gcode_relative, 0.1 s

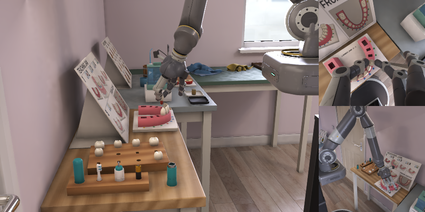R 504 -261 103, 37 -29 -88, -53 -85 6, 13, tips 0 -19 176, 30 95 176, 0 17 178, -30 99 175. Base. Camera 410 1018 435, 8 -96 -28, -100 -8 -2

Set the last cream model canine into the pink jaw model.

G91 G1 X0.2 Y-0.1 Z-4.2 A0.0 B0.0 C0.0 S0.0
